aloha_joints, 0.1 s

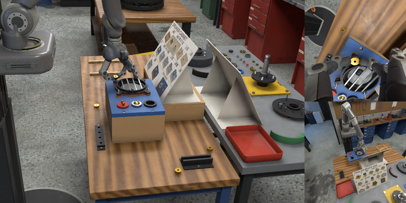R joints 2 35 29 132 -53 23 30, 421 172 971, 3 4 -100, 86 51 4, 19, tips 0 -23 157, 30 108 171, 0 19 159, -30 95 176. Torso joints 918. Base. Camera 293 -1406 1694, 17 87 -47, 99 -17 5
[0.040, 0.619, 0.507, 2.297, -0.929, 0.408, 0.530, 0.12, 0.000, -0.023, 0.157, 0.030, 0.108, 0.171, 0.000, 0.019, 0.159, -0.030, 0.095, 0.176, 0.918, 0.000, 0.000, 0.000]

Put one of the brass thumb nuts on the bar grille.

[0.040, 0.619, 0.507, 2.297, -0.929, 0.409, 0.530, 0.03, 0.000, -0.022, 0.157, 0.030, 0.108, 0.170, 0.000, 0.016, 0.158, -0.030, 0.095, 0.176, 0.918, 0.000, 0.000, 0.000]
